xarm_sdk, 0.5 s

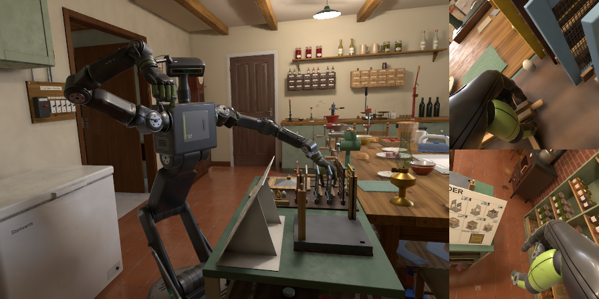R 376 -357 487, 0 0 -100, 100 0 0, 22, tips 15 21 124, 15 72 125, 6 43 74, -10 40 66, -21 39 60. L 513 546 35, 1 0 -100, -95 -30 0, 21, tips 15 -21 125, 15 -72 125, 7 -43 74, -10 -41 66, -21 -39 60. Base. Camera 1215 -942 514, -69 70 -17, 72 70 -4
right.set_servo_cartesian([375.6, -357.2, 487.2, -179.9, 0.0, 90.0])
right.set_gripper_position(191)
right.move_thumb(14.6, 21.1, 124.2)
right.move_index(15.2, 72.0, 125.1)
right.move_middle(6.0, 43.5, 74.4)
right.move_ring(-10.0, 40.1, 65.9)
right.move_little(-21.3, 39.3, 59.5)
left.set_servo_cartesian([512.5, 546.2, 35.4, -179.7, -0.3, -72.3])
left.set_gripper_position(190)
left.move_thumb(14.8, -21.3, 124.6)
left.move_index(15.0, -72.1, 125.3)
left.move_middle(6.6, -43.3, 74.2)
left.move_ring(-9.6, -40.6, 66.0)
left.move_little(-21.3, -39.4, 59.6)
base.move(0.0, 0.0, 0.0)

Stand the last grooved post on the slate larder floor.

right.set_servo_cartesian([375.5, -357.1, 487.3, -179.9, 0.0, 90.0])
right.move_thumb(14.8, 21.0, 124.2)
right.move_index(15.0, 72.2, 125.1)
right.move_middle(6.0, 43.5, 74.5)
right.move_ring(-10.1, 40.1, 65.9)
right.move_little(-21.0, 39.3, 59.7)
left.set_servo_cartesian([512.4, 546.9, 35.1, -179.7, -0.3, -72.3])
left.set_gripper_position(62)
left.move_thumb(14.9, -31.8, 124.6)
left.move_index(15.1, -62.6, 125.4)
left.move_middle(6.5, -43.4, 73.8)
left.move_ring(-9.7, -40.7, 65.6)
left.move_little(-21.1, -39.4, 59.7)
base.move(0.0, -0.3, 0.0)
